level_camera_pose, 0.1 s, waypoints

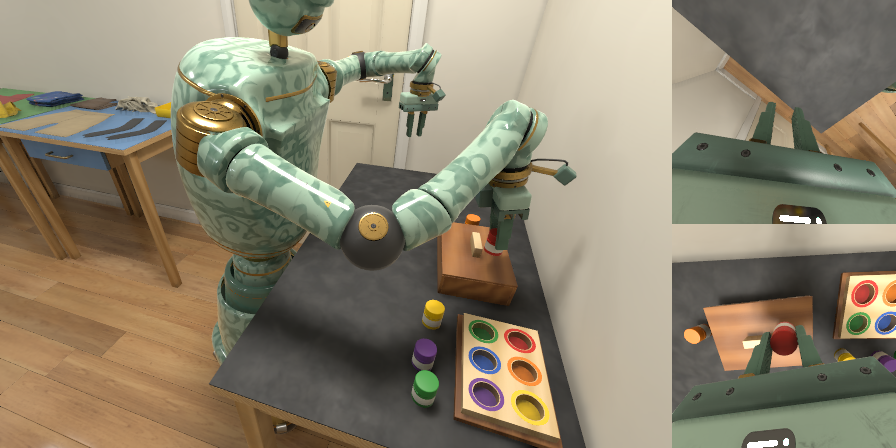R 316 372 506, 16 99 -3, -12 -1 -99, 33. L 257 349 1044, -1 100 1, -98 -1 -21, 24. Base. Camera 1298, 1 56 83, 100 -1 0
R579593377516599497488499401033 L564587511499600501402499479024 B500500500

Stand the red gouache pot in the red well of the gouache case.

R580594360516599496480500402028 L564587511499600501402500481024
